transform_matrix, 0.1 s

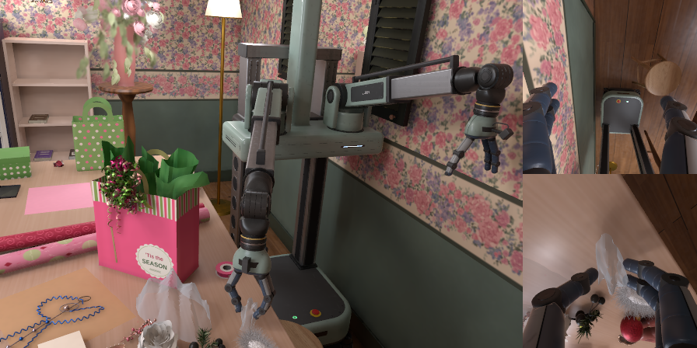R 721 -460 805, 21 -9 -97, 64 77 7, 30, tips 0 -23 146, 12 24 147, -12 24 147. L 683 170 1094, 0 0 -100, 0 -100 0, 126, tips 0 75 145, 12 -74 147, -12 -74 147. Camera 1456 -743 1441, -87 35 -36, 35 94 6
right matrix: -0.742 0.638 0.206 0.721 0.635 0.768 -0.088 -0.460 -0.214 0.065 -0.975 0.805; gripper: 0.030; thumb: 0.000 -0.023 0.146; index: 0.012 0.024 0.147; middle: -0.012 0.024 0.147
left matrix: 1.000 0.000 0.000 0.683 0.000 -1.000 0.001 0.170 0.000 -0.001 -1.000 1.094; gripper: 0.126; thumb: 0.000 0.075 0.145; index: 0.012 -0.074 0.147; middle: -0.012 -0.074 0.147

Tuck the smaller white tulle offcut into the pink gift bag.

right matrix: -0.742 0.638 0.206 0.721 0.635 0.768 -0.088 -0.460 -0.214 0.066 -0.975 0.805; gripper: 0.021; thumb: 0.000 -0.017 0.146; index: 0.012 0.019 0.147; middle: -0.012 0.019 0.147
